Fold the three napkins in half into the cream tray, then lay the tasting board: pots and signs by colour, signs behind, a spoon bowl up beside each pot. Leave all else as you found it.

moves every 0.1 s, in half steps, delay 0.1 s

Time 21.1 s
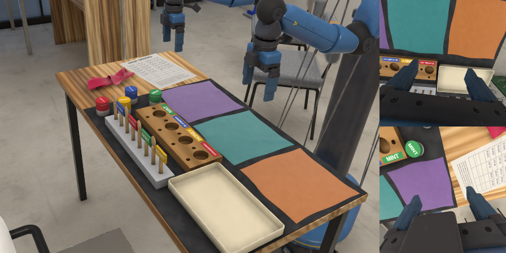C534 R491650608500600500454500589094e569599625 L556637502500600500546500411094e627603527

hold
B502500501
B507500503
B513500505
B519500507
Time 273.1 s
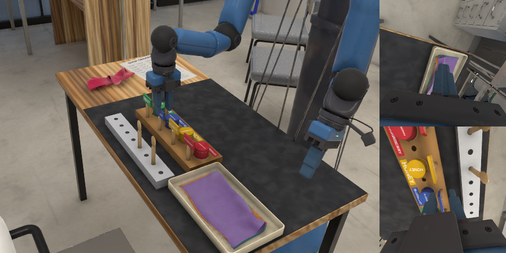C534 R487666516500600500415500447027e538626577 L577655433470591473432459439000e623633517

R458490454
R460494463
R461496470
R464498475
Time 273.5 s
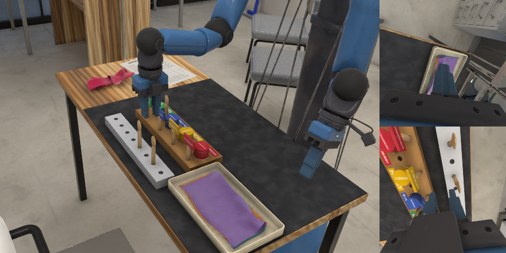C534 R478664507500600500415500447027e530619567 L577655433470591473432459439000e623633517

R471500482
R478500489
R487502493
R493500495
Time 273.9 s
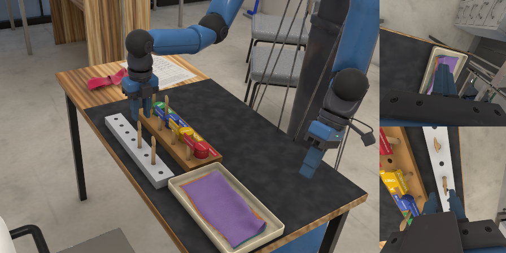C534 R472664503500600500415500447027e525614563 L577655433470591473432459439000e623633517

R498500497
hold
hold
R501502502
R501506502
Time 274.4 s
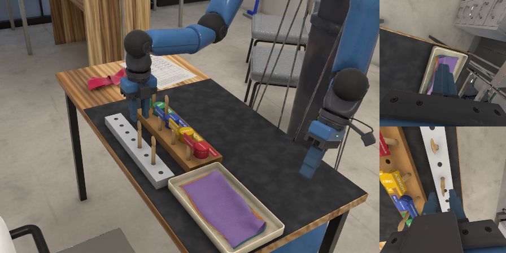C534 R471664502500600500415500447027e524613562 L577655433470591473432459439000e623633517

R500512500
R500518500
R498520501
R500522503
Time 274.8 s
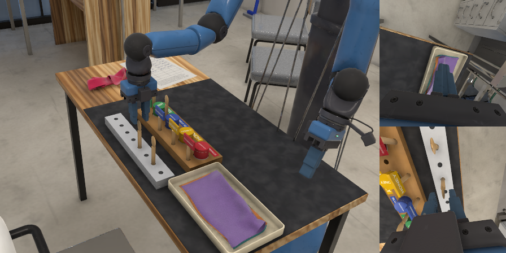C534 R471667502500600500415500447027e524614562 L577655433470591473432459439000e623633517

R501524502
R500522500
R500522500
R500522500
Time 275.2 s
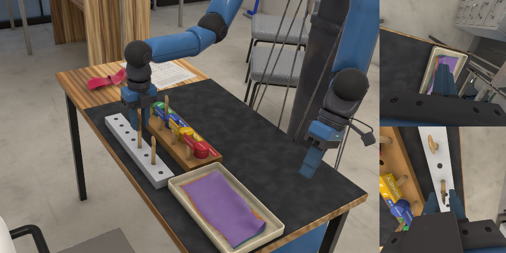C534 R471672503500600500415500447027e524614562 L577655433470591473432459439000e623633517

R500524500500498500500
R500522500
R500520500
R501518502
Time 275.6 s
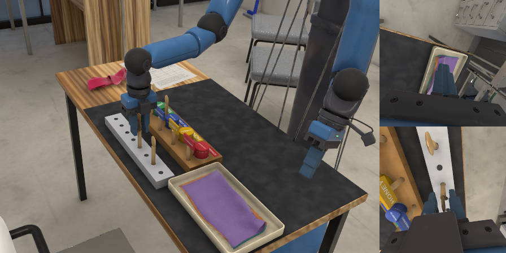C534 R471678502500600500416500446027e524614562 L577655433470591473432459439000e623633517

R500514500
R500508500
R500502500
hold
